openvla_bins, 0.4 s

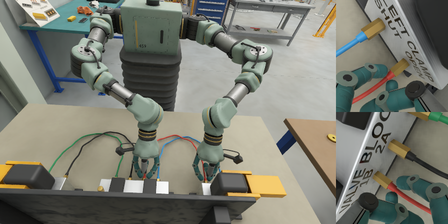R -84 229 588, -10 96 26, 2 -26 97, 23, tips 0 28 102, 14 7 147, -13 7 146. L 137 242 596, -8 95 29, 0 29 -96, 24, tips 0 -28 102, 14 -8 146, -14 -8 147. Base. Camera 1484, 7 -72 -69

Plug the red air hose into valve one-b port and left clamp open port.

128 129 128 128 128 128 41 128 128 128 128 128 128 128 128 128 128 128 128 128 128 128 42 128 128 128 128 128 128 128 128 128 128 128 128
